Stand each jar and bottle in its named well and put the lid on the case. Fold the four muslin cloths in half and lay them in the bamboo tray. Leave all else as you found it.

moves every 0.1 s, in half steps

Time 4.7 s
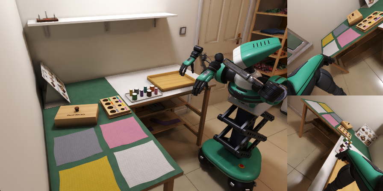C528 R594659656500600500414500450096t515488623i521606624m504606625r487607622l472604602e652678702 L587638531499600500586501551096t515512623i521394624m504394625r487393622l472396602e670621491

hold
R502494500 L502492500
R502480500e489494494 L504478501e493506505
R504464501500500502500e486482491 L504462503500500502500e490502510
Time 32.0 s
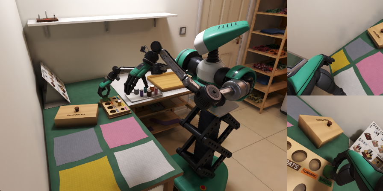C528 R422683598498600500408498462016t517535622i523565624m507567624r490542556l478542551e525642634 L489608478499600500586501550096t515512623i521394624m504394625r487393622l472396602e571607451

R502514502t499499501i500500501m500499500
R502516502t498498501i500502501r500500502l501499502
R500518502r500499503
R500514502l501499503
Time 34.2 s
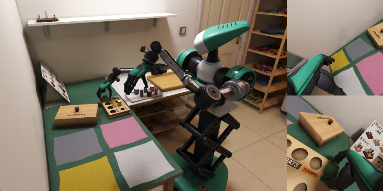C528 R422685599498600500408498462061t515508624i523583626m506585625r490541563l479539558e525643634 L489608478499600500586501550096t515512623i521394624m504394625r487393622l472396602e571607451

Rr500500502l500500501
hold
R500500500
Rr500499501
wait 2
R500500502496500497500
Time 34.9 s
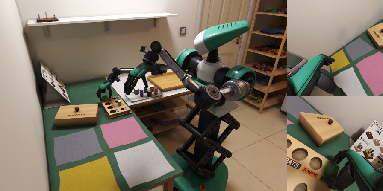C528 R422685599498600500408498461060t515509624i524584625m506585625r490540566l478539559e525643634 L489608478499600500586501550096t515512623i521394624m504394625r487393622l472396602e571607451

R499500504491502496500
R499500506485504493500
R498500508482504490500
R498500508478504487500
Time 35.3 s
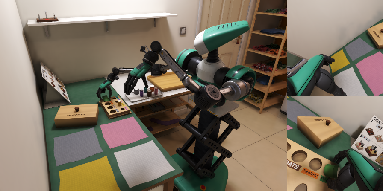C528 R422686600504599488407500464060t515509624i524584625m506585625r490540566l478539559e524643632 L489608478499600500586501550096t515512623i521394624m504394625r487393622l472396602e571607451

R498500508476504487500
R496502509476504487500
R496502509478504487500
R498502510478506487500
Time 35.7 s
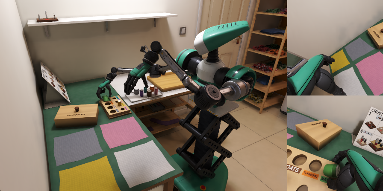C528 R422686601513595471406502466060t515509624i524584625m506585625r490540566l478539559e521644629 L489608478499600500586501550096t515512623i521394624m504394625r487393622l472396602e571607451

R498502510478506489500
R498502510478504489500
R498502508476504487500
R496502507478504487500
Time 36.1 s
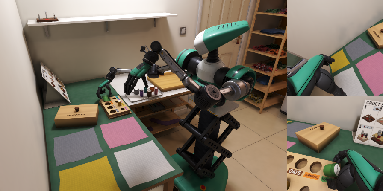C528 R421686602519588457405505468060t515509624i524584625m506585625r490540566l478539559e518643624 L489608478499600500586501550096t515512623i521394624m504394625r487393622l472396602e571607451

R496502507480504490500
R499502506484504491500
R501500506489502494500
R500498502495502497500
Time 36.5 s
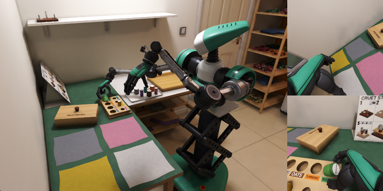C528 R421686603523580445405507470060t515509624i524584625m506585625r490540566l478539559e514640620 L489608478499600500586501550096t515512623i521394624m504394625r487393622l472396602e571607451

R500500500
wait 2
Rt500504500i500497500m500497500
Rt500506500i500495500m500495500
Ri500494500
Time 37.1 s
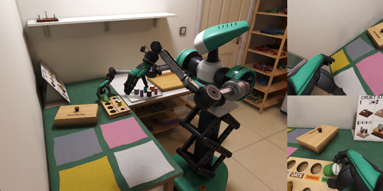C528 R421687603523580445405507470054t515512624i524581625m506582625r490540566l478539559e513639620 L489608478499600500586501550096t515512623i521394624m504394625r487393622l472396602e571607451

Rt500505500i500495500m500495500
Rt500504500i500495500m500495500
Ri500495500m500495500
Rt500503500i500495500m500495500
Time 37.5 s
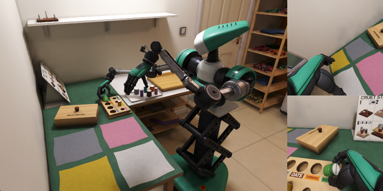C528 R421687603523580445405507470044t515517624i524576625m506577625r490540566l478539559e513639620 L489608478499600500586501550096t515512623i521394624m504394625r487393622l472396602e571607451

Rt500503500i500496500m501500500
Rt500504500i500501500m500501500
hold
Rt500503500
